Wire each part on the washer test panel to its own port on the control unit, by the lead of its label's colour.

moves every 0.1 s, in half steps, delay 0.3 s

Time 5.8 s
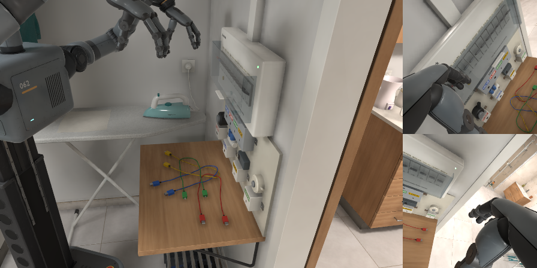C530 R467547431499600500597501474096t517487622i529606624m506607625r482607621e398539372 L486569541501600500403501526096t517513622i529394623m506393625r482393621e408579592

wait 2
R499500502502498499500
R495502505504496501500
R494504510507494502500
R493506512509492504500e495500495
R490506515511492503500e490500492
R485506521516490504500e491504490
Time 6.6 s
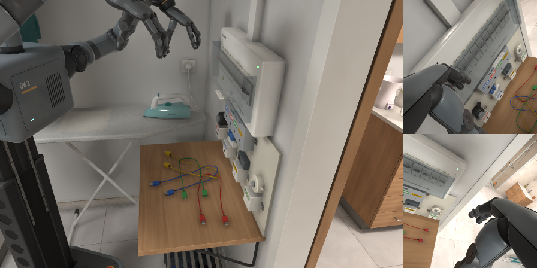C530 R466548432499600502597502476096t517487622i529606624m506607625r482607621e398539371 L486569541501600500403501526096t517513622i529394623m506393625r482393621e408579592

R482506526518486505500e490506488
R479504529522486506500e488506487
R477502531527486507500e487508483
R474500534529484507500e487510483
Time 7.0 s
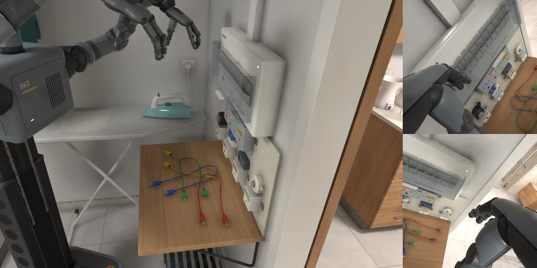C530 R464549437495599512598507484096t517487622i529606623m506607625r482607621e396540370 L486569541501600500403501526096t517513622i529394623m506393625r482393621e408579592

R468496536531484508500e483510482
R465490539536486509500e480510481
R463480539542486511500e478510479
R463474537545488513500e478512479
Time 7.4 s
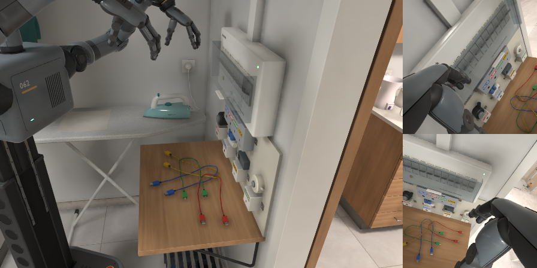C530 R458549444488594530599514497096t517487622i529606623m506607625r482607621e393541366 L486569541501600500403501526096t517513622i529394623m506393625r482393621e408579592

R464466535547490514500e475514478
R465456530552492515500e473514478
R470444525556496516500e471516477
R476436517559500519500e469516477
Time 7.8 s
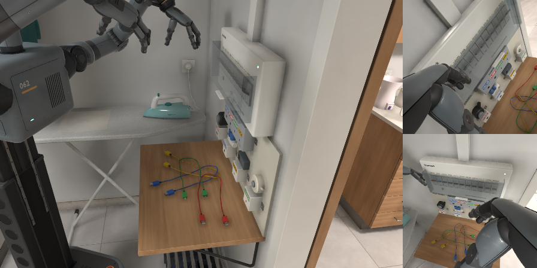C530 R449544454476579556597520512096t517487622i529606623m506607625r482607621e389543362 L486569541501600500403501526096t517513622i529394623m506393625r482393621e408579592

R483428507562504522500e467516478
R494422493565508524500e465516479
R508420477565514526500e461514480
R522420461566518529500e460514482
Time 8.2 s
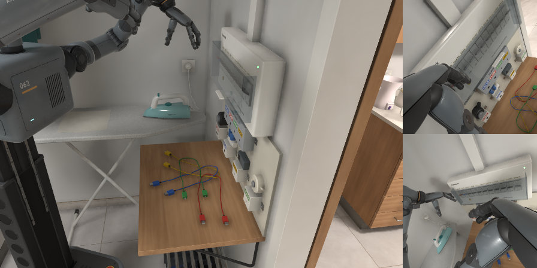C530 R443530460467545583594525524096t517487622i529606623m506607625r482607621e383546357 L486569541501600500403501526096t517513622i529394623m506393625r482393621e408579592

R537426444569524533500e458516483
R551436428568528537500e458516484
R554454425562526537500e463512487
R552472434553520533500e473510491
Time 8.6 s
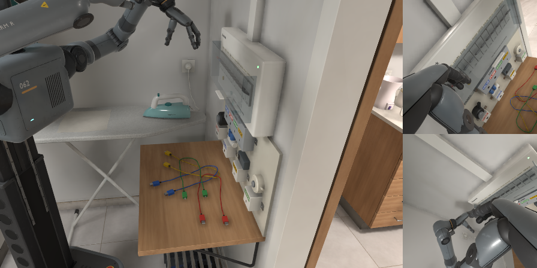C530 R446511454473494596591531527096t517487622i529606623m506607625r482607621e375549353 L486569541501600500403501526096t517513622i529394623m506393625r482393621e408579592

R552490440549518534500e478508494
R558510438546520537500e478506496
R563530435540522541500e478506496
R563550435537522546500e480506495
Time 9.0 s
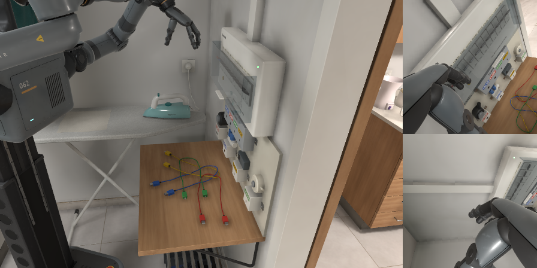C530 R459500438498449586586543528096t517487622i529606623m506607625r482607621e367552351 L486569541501600500403501526096t517513622i529394623m506393625r482393621e408579592

R560568438537520550500e481504497
R551568453537514552500e489502499
R542564472538508556500e500502500
R535570490537504558500
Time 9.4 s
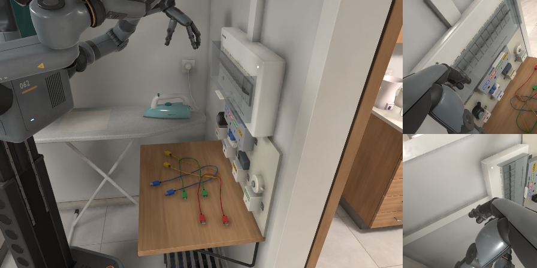C530 R474508424530430565573561531096t517487622i529606623m506607625r482607621e363553350 L486569541501600500403501526096t517513622i529394623m506393625r482393621e408579592

R527580501535502559500e502500499
R514590513533500559500e504502499
R500610529531494568500e502500499
R492596517531498566500
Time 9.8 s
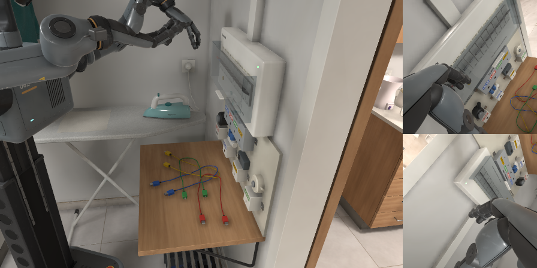C530 R484524417563435543546575546096t517487622i529606623m506607625r482607621e362553349 L486569541501600500403501526096t517513622i529394623m506393625r482393621e408579592

R493568475538512568500
R496550433543526573500
R490540420544534571500
R481538422543538567500e477504498
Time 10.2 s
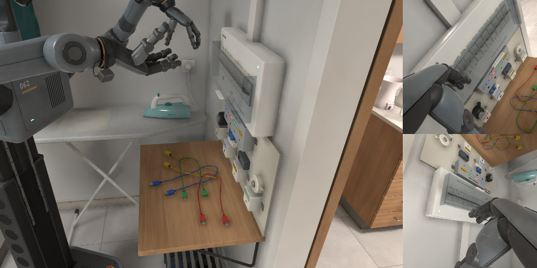C530 R485545420588463531509575566096t517487622i529606623m506607625r482607621e362553349 L486569541501600500403501526096t517513622i529394623m506393625r482393621e408579592

R472536429545540564500e479506498
R467532432544542561500e477502500
R461528440541542557500e478500502
R456524446540542555500e480500501
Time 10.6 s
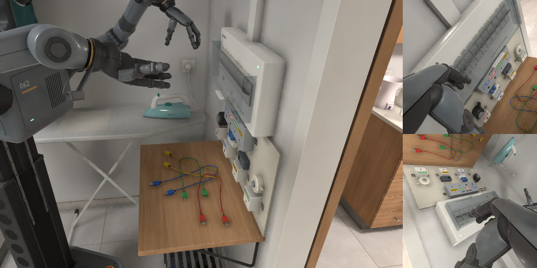C530 R482556402600509501495549587096t517487622i529606623m506607625r482607621e357553349 L486569541501600500403501526096t517513622i529394623m506393625r482393621e408579592

R452520453539542551500e480500501
R451518457536542548500
R448514462533540545500
R449508466532540541500
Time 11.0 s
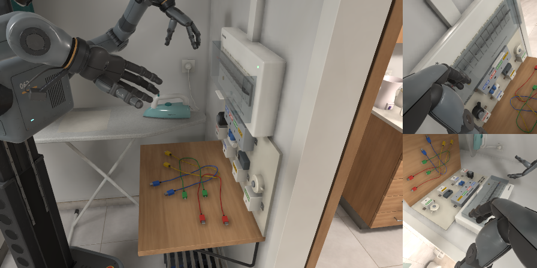C530 R473564388583552482509519598096t517487622i529606623m506607625r482607621e351554349 L486569541501600500403501526096t517513622i529394623m506393625r482393621e408579592

R451508472529540538500
R454506477526538534500
R455502481524534533500
R458498483521532532500
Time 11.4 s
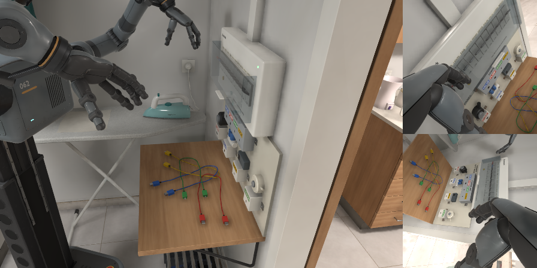C530 R460568380554581477536502593096t517487622i529606623m506607625r482607621e347553350 L486569541501600500403501526096t517513622i529394623m506393625r482393621e408579592

R462498483518530528500
R465498487517528524500
R468498490514526521500
R471496491511522518500
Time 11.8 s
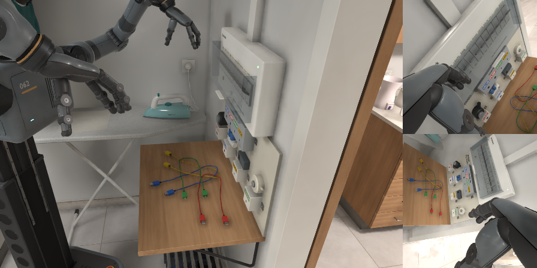C530 R450568376527595482558498581096t517487622i529606623m506607625r482607621e344553351 L486569541501600500403501526096t517513622i529394623m506393625r482393621e408579592

R475496492509518516500
R482496495508516512500
R486498495507512511500
R489498497505508509500
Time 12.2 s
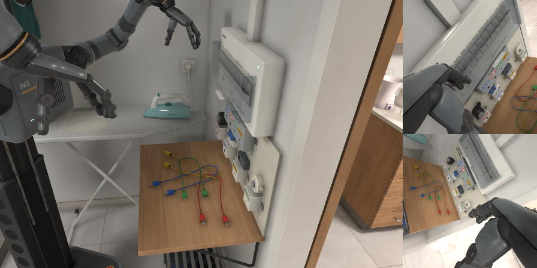C530 R442568374510599489572501569096t517487622i529606623m506607625r482607621e341553351 L486569541501600500403501526096t517513622i529394623m506393625r482393621e408579592

R493498498504506505500
hold
hold
hold
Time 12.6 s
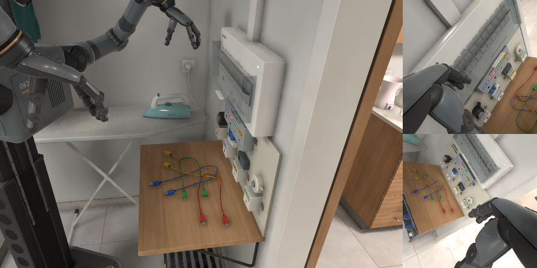C530 R439568373502600493578503563096t517487622i529606623m506607625r482607621e341553351 L486569541501600500403501526096t517513622i529394623m506393625r482393621e408579592

B501500504
B503500515
B506500532
R503502503 L501500504 B509500548
B511501560
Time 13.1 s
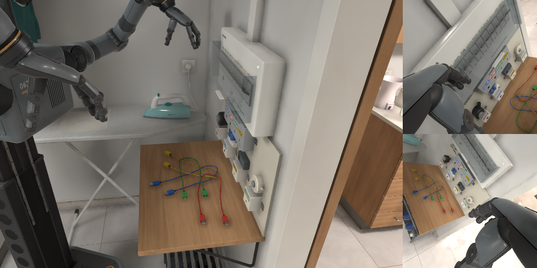C530 R439567373501600493578503562096t517487622i529606623m506607625r482607621e341553351 L486569542501600500403501526096t517513622i529394623m506393625r482393621e408579592

R506500507 B513501567
L501502504 B513501569
B513501567
B512501561
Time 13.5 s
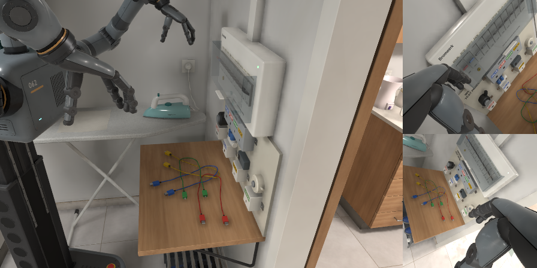C530 R455568385502600494569503572096t517487622i529606623m506607625r482607621e360553351 L479568558501600500401501513096t517513622i529394623m506393625r482393621e396579598

B510501552
B507500538
R497500497 B505500522
L499498496 B502500507
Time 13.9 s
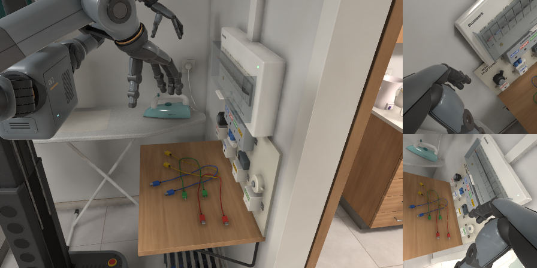C530 R477568408503600494553503585096t517487622i529606623m506607625r482607621e392553355 L466569582501600500400501493096t517513622i529394623m506393625r482393621e376579604

R496500493 L500498494
hold
hold
hold
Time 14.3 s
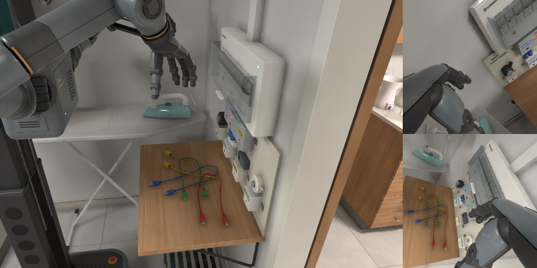C530 R485568418504600494546504589096t517487622i529606623m506607625r482607621e403553358 L459569591501600500401501485096t517513622i529394623m506393625r482393621e368579605

hold
hold
L500500500
hold
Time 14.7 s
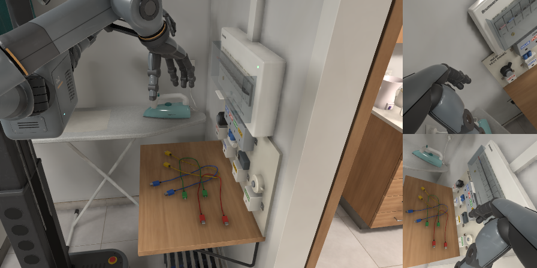C530 R484568417504600494547503588096t517487622i529606623m506607625r482607621e402553358 L459568589501600500401501485096t517513622i529394623m506393625r482393621e368579605

hold
hold
R501506502e500506500 L501508502e500506500
R501518502e500518500 L501518502e500518500
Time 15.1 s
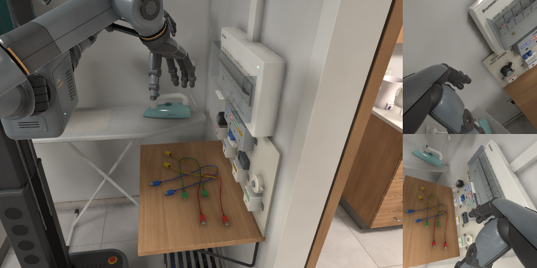C530 R484568417504600494547503588096t517487622i529606623m506607625r482607621e402553358 L459569590501600500401501485096t517513622i529394623m506393625r482393621e368579605

R500528500e500528500 L500526500e500528500
R499536498e500536500 L499534498e500536500
R499544498e498540501 L499544498e500544500
R500552500e496542499 L500552500e498552501
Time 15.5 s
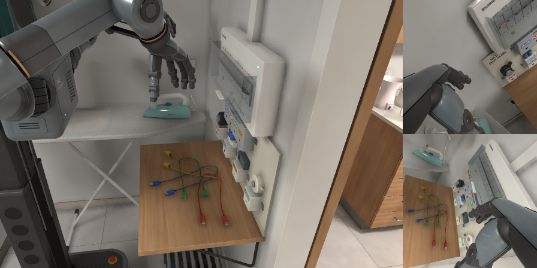C530 R484570417504600494547503588096t517487622i529606623m506607625r482607621e402555358 L459571590501600500401501485096t517513622i529394623m506393625r482393621e368581605

R500546500e498542499 L500548500e500546500
R500542500e500542500 L500544500e500544500
R500542500e500542500 L500542500e500542500
R500542500e500542500 L500542500e500542500
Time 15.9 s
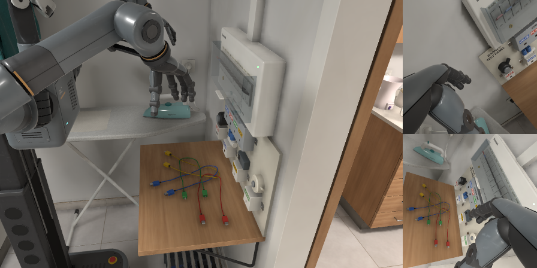C530 R484579417504600494547503588096t517487622i529606623m506607625r482607621e402563358 L459580590501600500401501485096t517513622i529394623m506393625r482393621e368590605

R500538500e502540499 L500538500e500538500
R500538500e500540500 L500538500e500538500
R498538501e500540500 L500538500e500538500
R498540501e500540500 L500540500e500540500
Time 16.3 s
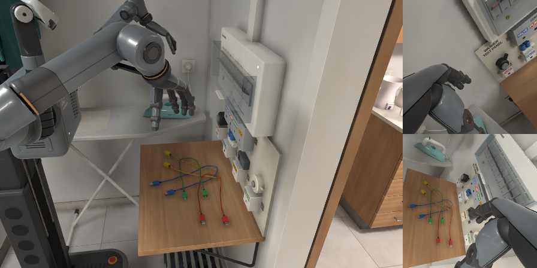C530 R484589417504600494547503588096t517487622i529606623m506607625r482607621e402572357 L459590590501600500401501485096t517513622i529394623m506393625r482393621e368600605

R500538500e500540500 L500538500e500538500
R500540500e500540500 L499538498e500540500
R500540500e500540500 L499540498e500540500
R500540500e500540500 L498540501e500540500
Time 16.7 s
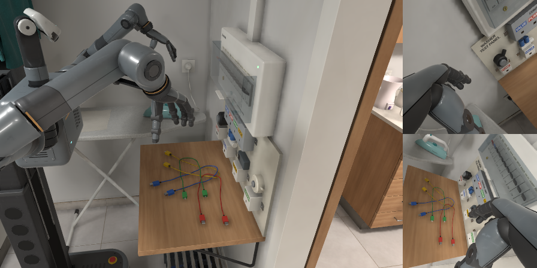C530 R484598417504600494547503588096t517487622i529606623m506607625r482607621e402581357 L459599590501600500401501485096t517513622i529394623m506393625r482393621e368609605

R500538500e502540499 L498538501e500540500
R500538500e500540500 L500540500e500540500
R500538500e500540500 L500540500e500538500
R500540500e500540500 L500538500e500538500
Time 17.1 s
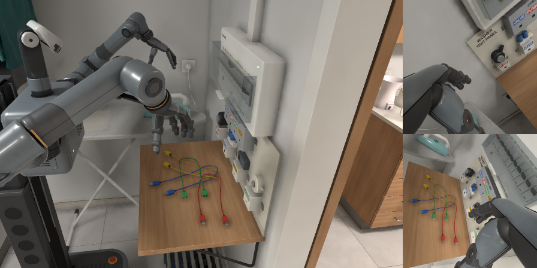C530 R484607417504600494547503588096t517487622i529606623m506607625r482607621e402590357 L459607590501600500401501485096t517513622i529394623m506393625r482393621e368618605

R500540500e500540500 L500538500e500538500
R500536500e502540501 L500536500e500536500
R500528500e504540501 L500528500e502530499
R500518500e504528501 L500516500
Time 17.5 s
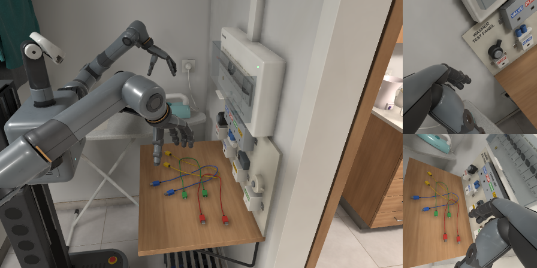C530 R484615417504600494547503588096t517487622i529606623m506607625r482607621e402599357 L459616590501600500401501485096t517513622i529394623m506393625r482393621e368626605

L500506500
hold
hold
hold
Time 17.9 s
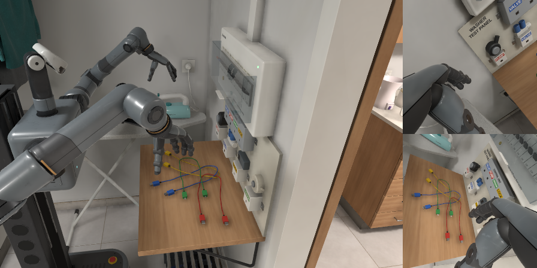C530 R484622417504600494547503588096t517487622i529606623m506607625r482607621e402607358 L459622590501600500401501485096t517513622i529394623m506393625r482393621e368633605

hold
hold
L501502498500502500500
L504502491501506502500
L508502483503512503500e508492500
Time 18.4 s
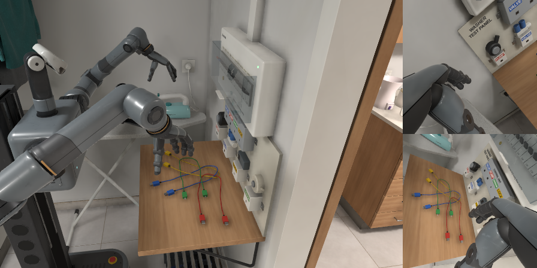C530 R484621417504600494547503588096t517487622i529606623m506607625r482607621e402607358 L459622590501600500401501485096t517513622i529394623m506393625r482393621e368633605

L512502474505516503500e516492500
L515502465505522503500e518486499
L516504458505526505500e516476498
L513504457506530507500e516476498
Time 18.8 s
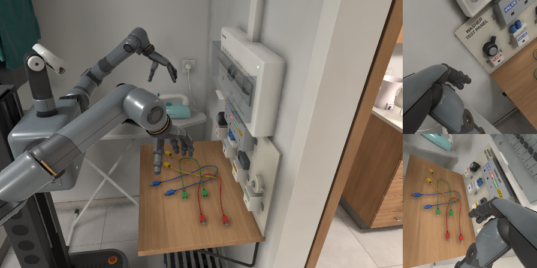C530 R484622417504600494547503588096t517487622i529606623m506607625r482607621e402607358 L460623588499600501401500490096t517513622i529394623m506393625r482393621e369632605

L513504455506532507500e515470496
L513502455508532506500e515464494
L509502458508534506500e515468494
L504502464506534507500e509468493
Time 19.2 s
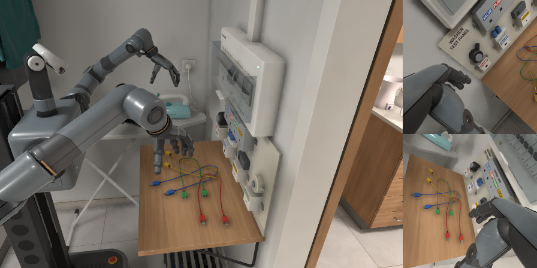C530 R484622417504600494547503588096t517487622i529606623m506607625r482607621e402607358 L463624580496600506400496509096t517513622i529394623m506393625r482393621e372627605

L502500468504532505500e500464492
L497500474501530504500e493464491
L495498481501528502500e489466491
L492498488499524502500e485466490
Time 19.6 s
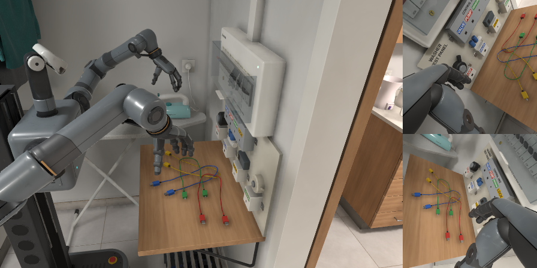C530 R484622417504600494547503588096t517487622i529606623m506607625r482607621e402607358 L465624571493599514406489533096t517513622i529394623m506393625r482393621e375619603

L492496492496522501500e481472491
L490494494496520499500e479478493
L489494499495516497500e478484494
L490494501493514496500e478486494
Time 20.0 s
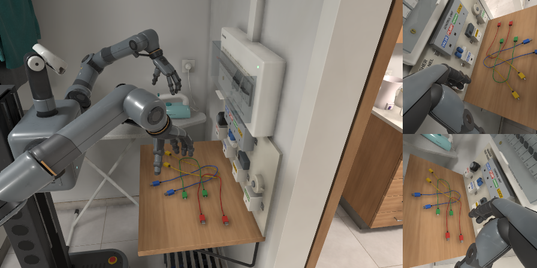C530 R484622417504600494547503588096t517487622i529606623m506607625r482607621e402607358 L464624566494598516416486552096t517513622i529394623m506393625r482393621e373612601

L490494501493512496500
L492496500493510496500
L492496502493508498500
L494496502493506498500
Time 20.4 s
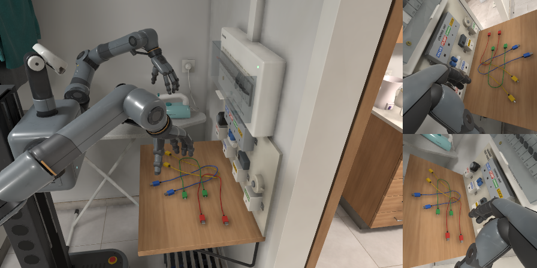C530 R484622417504600494547503588096t517487622i529606623m506607625r482607621e402607358 L462623566498599513423490563096t517513622i529394623m506393625r482393621e369608600

L496498501495504497500
hold
hold
hold
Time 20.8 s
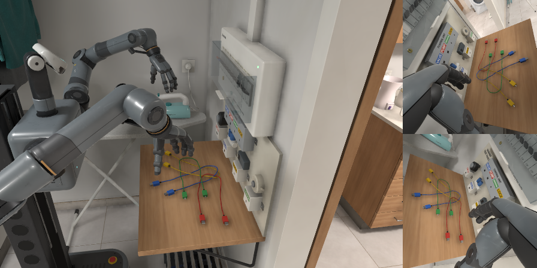C530 R484622417504600494547503588096t517487622i529606623m506607625r482607621e402607358 L461622566501600508427495569096t517513622i529394623m506393625r482393621e365607599

hold
Rm500492500r500498500
Rm500470495r502475501
Ri500499500m500447475r505445485
Rm500447454r505440460
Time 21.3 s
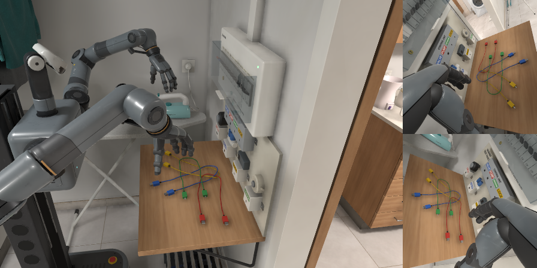C530 R484622417504600494547503588096t517487622i529606623m506607625r482607621e402607358 L461622566502600507428497569096t517513622i529394623m506393625r482393621e365606599

Rm500467457r503460446
Rm500489474r501485463
Rm500498491r500497485
Rr500500495
